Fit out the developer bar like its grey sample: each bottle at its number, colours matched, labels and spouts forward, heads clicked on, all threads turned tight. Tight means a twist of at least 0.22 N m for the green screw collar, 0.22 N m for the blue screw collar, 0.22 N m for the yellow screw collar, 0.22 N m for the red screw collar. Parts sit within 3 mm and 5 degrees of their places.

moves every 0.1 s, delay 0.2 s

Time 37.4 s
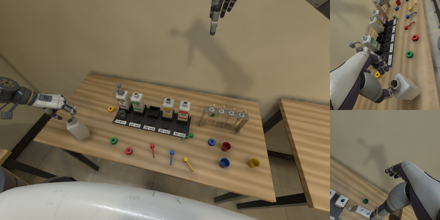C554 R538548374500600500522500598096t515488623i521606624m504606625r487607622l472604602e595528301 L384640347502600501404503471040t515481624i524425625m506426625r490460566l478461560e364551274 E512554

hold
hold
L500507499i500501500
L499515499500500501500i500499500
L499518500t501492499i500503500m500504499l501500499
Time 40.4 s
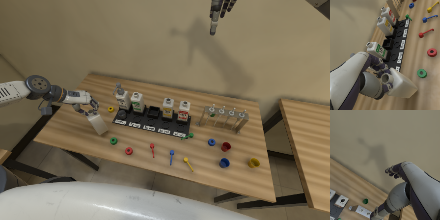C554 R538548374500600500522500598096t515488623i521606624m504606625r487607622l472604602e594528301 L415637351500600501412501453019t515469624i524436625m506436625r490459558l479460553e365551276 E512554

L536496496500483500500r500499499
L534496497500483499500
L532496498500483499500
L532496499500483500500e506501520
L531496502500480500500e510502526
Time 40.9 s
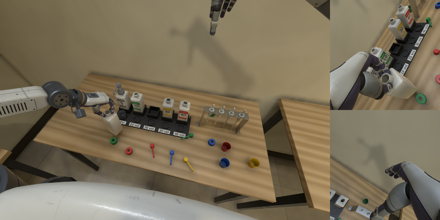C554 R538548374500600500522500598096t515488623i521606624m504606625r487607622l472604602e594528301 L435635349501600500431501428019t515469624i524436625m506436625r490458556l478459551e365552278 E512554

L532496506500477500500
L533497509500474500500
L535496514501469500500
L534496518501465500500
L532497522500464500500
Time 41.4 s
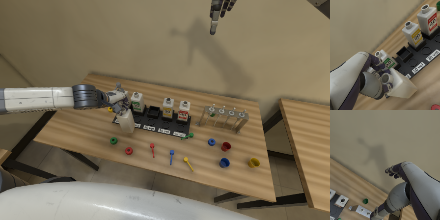C554 R538548374500600500522500598096t515488623i521606624m504606625r487607622l472604602e594528301 L453633351500600500466501406019t515469624i524436625m506436625r490458556l478459551e372554293 E512554

L529497525500464500500e548512549
L525498527500465500500e551511543
L522498529500465500500e553510537
L521499529499464500500e554510532
L521498530500465501500e554509527
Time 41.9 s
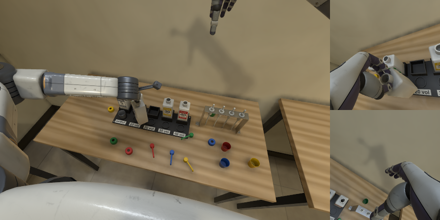C554 R538548374500600500522500598096t515488623i521606624m504606625r487607622l472604602e594528301 L469631364500600501531501405019t515469624i524436625m506436625r490458556l478459551e395561318 E512554

L521499530500465501500e555510522
L520500528500467500500e553510517
L517502523500472500500
L513506518500478500500
L507511511500487500500
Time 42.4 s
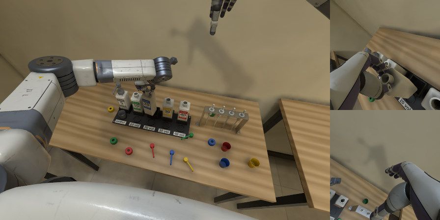C554 R538548374500600500522500598096t515488623i521606624m504606625r487607622l472604602e594528301 L480631380499600500582501442019t515469624i524436625m506436625r490458556l478459551e423567332 E512554

L502512505500494500500
L500506502501498500500
L500502500
hold
Lt502474490i497514495r500499499l500499500
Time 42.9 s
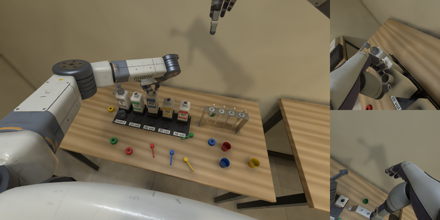C554 R538548374500600500522500598096t515488623i521606624m504606625r487607622l472604602e594528301 L483635384499600500591501458019t515469624i524436625m506436625r490458556l478459551e436571334 E512554

L500500500500501501500
L500502500501503502500
L501505500501504502500
L500510499
L500514499
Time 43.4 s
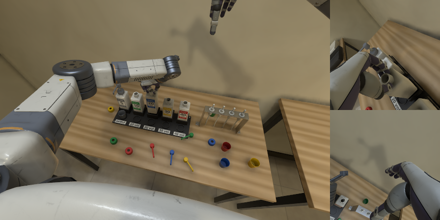C554 R538548374500600500522500598096t515488623i521606624m504606625r487607622l472604602e594528301 L483636384497600501589503455019t515470624i523436625m506436625r490457556l478458551e436571334 E512554

L500519500
L500521500
L500520500e504506498
L500514500
L500506500
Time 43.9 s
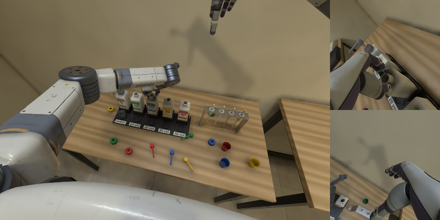C554 R538548374500600500522500598096t515488623i521606624m504606625r487607622l472604602e594528301 L483645384497600501589503454019t515470624i523436625m506436625r490457556l478458551e437575332 E512554

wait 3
L500501500t500484495i499509497m500508497
Lt500497500i500502500m500501500
Lt500502500i500498500m500498500
Lt500503500i500496500m500496500
Lt500508500i500492500m500492500r500501501l500501501
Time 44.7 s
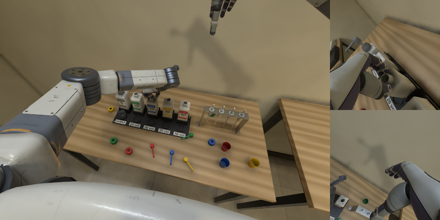C554 R538548374500600500522500598096t515488623i521606624m504606625r487607622l472604602e594528301 L483648384497600501589503454021t515471625i523435626m505435626r490457556l478458551e438576332 E512554

Lt500509500i500492500m500493500r500501502l501503503
Lt500506500i500496500m501496500r500501505l501503504
Lt500503500r500501504l501501505
L500496500500502500500i501501500r500501506
L500485500500505500500t500499500r500501505l500500502
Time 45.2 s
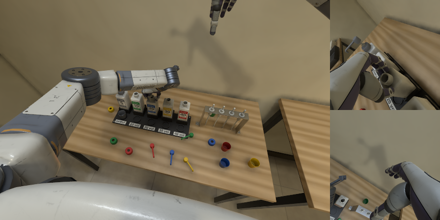C554 R538548374500600500522500598096t515488623i521606624m504606625r487607622l472604602e594528301 L483648384497600501589503454038t515480624i523426625m506427625r490459559l479461554e438576332 E512554

L500474500500512500500t500499500r500501504l500500502
L500465500500523500500r500500502
L499460500500531500500l500500502e465472500
L499459500500534500500r500500501e464469498
L500464499500531500500e469474496
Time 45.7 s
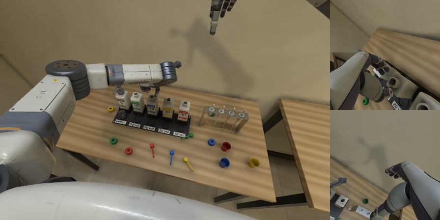C554 R538548374500600500522500598096t515488623i521606624m504606625r487607622l472604602e594528301 L483636384497600502574503433037t515479624i524427625m506427625r490460565l478461558e431571333 E512554

L500473499500523500500
L500483500500515500500
L500492501
hold
L501500500500500500500
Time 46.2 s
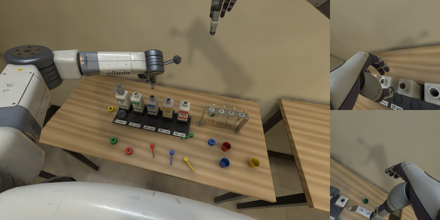C554 R538548374500600500522500598096t515488623i521606624m504606625r487607622l472604602e594528301 L483621384498600503538504408037t515479624i524427625m506427625r490460566l478461559e416559331 E512554

hold
hold
hold
B500497494
B500492483
L501500500 B500484468
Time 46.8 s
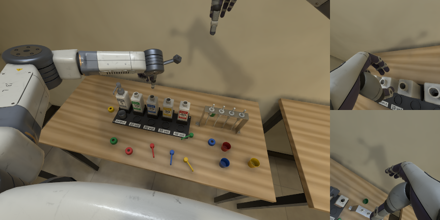C554 R538548374500600500522500598096t515488623i521606624m504606625r487607622l472604602e594528301 L483620384498600503538504408037t515479624i524427625m506427625r490460566l478461559e416559331 E512554

L504500499500500500500 B500477455
B501472444
B502468435
B504465429
B507464427
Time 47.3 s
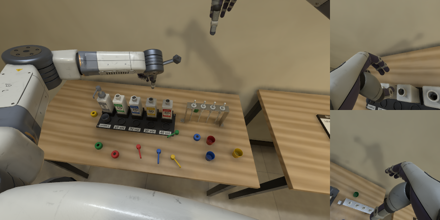C554 R538548374500600500522500598096t515488623i521606624m504606625r487607622l472604602e595528301 L483621384499600503538503408037t515479624i524427625m506427625r490460566l478461559e416559331 E513554

B508465429
B509466431
B510470437
B510476448
B508482459
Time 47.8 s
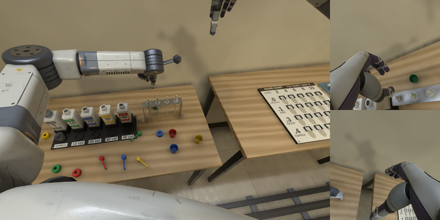C554 R538548374500600500522500598096t515488623i521606624m504606625r487607622l472604602e594528301 L483621384498600503538503408037t515479624i524427625m506427625r490460566l478461559e416559331 E512554

B506488472
B503495486
hold
hold
hold
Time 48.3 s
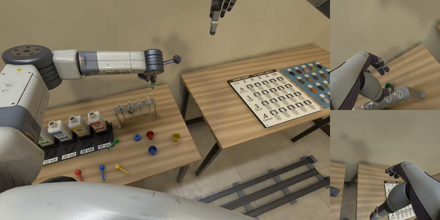C554 R538548374499600500521500598096t515488623i521606624m504606625r487607622l472604602e593528301 L483621384498600503538504408037t515479624i524427625m506427625r490460566l478461559e415559331 E512554

hold
hold
hold
hold
hold
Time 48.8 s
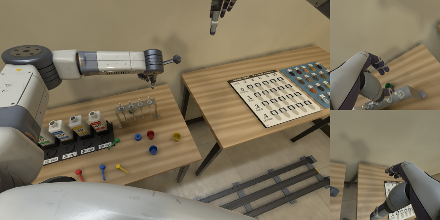C554 R538548374500600500522500598096t515488623i521606624m504606625r487607622l472604602e594528301 L483621384499600503538504408037t515479624i524427625m506427625r490460566l478461559e416559331 E512554

hold
E512499
E538498
E570496
E595495
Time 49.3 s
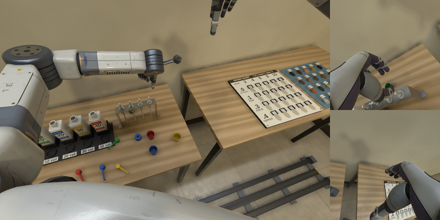C554 R539548374500600500523500597096t515488623i521606624m504606625r487607622l472604602e595528300 L484621384499600503537504407037t515479624i524427625m506427625r490460566l478461559e417559332 E513554

E601495
E586496
E556497
hold
hold
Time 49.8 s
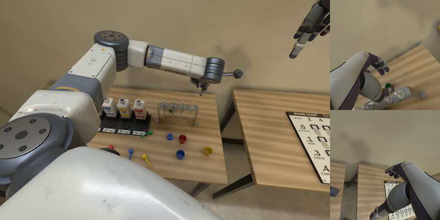C552 R594548343500600500562500579096t515488623i521606624m504606625r487607622l472604602e614528253 L550621376500600504494504400037t515479624i524427625m506427625r490460566l478461559e466559358 E538553

hold
hold
hold
hold
L495506492500500498500t500501500
L489513482499499496500t500502500i500498500m500498500
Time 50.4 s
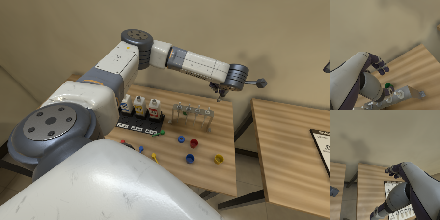C552 R605548334500600500569500572096t515488623i521606624m504606625r487607622l472604602e615528242 L563621371500600504485504401037t515479624i524427625m506427625r490460566l478461559e478559360 E544552

L483521473499498495500
L479526466499498493500t500503500i500497500m500497500
L475531460499497492500e484519498
L474533457498497491500t500503500i500497500m500497500e484520497
L474534456498497491500
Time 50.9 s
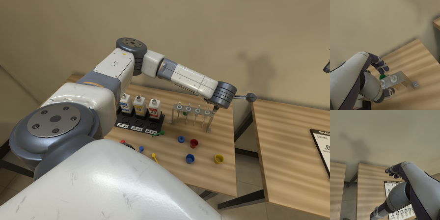C552 R605548334500600500569500572096t515488623i521606624m504606625r487607622l472604602e615528242 L556631358510599503488504401043t515482624i524424625m506424625r490460566l478461559e472565360 E544552

L474533456499498492500t500503500i500497500m500497500
L474533458499498492500e490528491
L474535458499497491500t500503500i500497500m500498500e492530489
L475538460499497492500e493533486
L478540462499498492500t500502500m500498500e495534483
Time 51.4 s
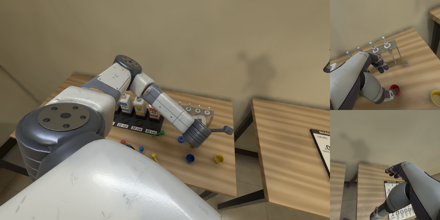C552 R605548334500600500569500572096t515488623i521606624m504606625r487607622l472604602e615528242 L542649334526597501493503400050t515485624i524421625m507420626r490460566l478461559e465579357 E544552

L482541469499498494500e497530483
L487540478499499496500t500501500e494529482
L493533488500499497500e490525483
L497524496e493517488
L499512500500500500500
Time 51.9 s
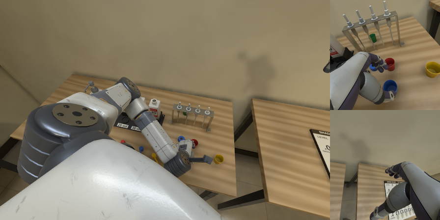C552 R605548334500600500569500572096t515488623i521606624m504606625r487607622l472604602e615528242 L532670318537593501497502400054t515488624i524419625m507418625r490460566l478461559e462596348 E544552

L500504500
hold
hold
L500508501m500501500
L500516501t500499500i500501500
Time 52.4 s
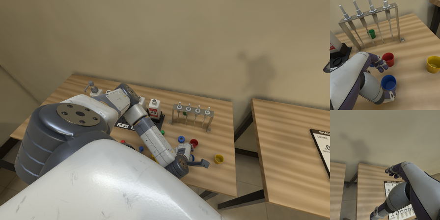C552 R605548334500600500569500572096t515488623i521606624m504606625r487607622l472604602e615528242 L532675317538593502497503400054t515488624i524419625m507418625r490460566l478461559e460601345 E544552

L500517500t501492500i499504500m500504500r500500499l501500500
L500515500t500499500i500501500m500501500r499500500
L500509500t500491499i499505500m500505499r500500499l500500499
Lt500502500i500499500m500499500r500500501l500500501
Li500499500m500499500l500500501
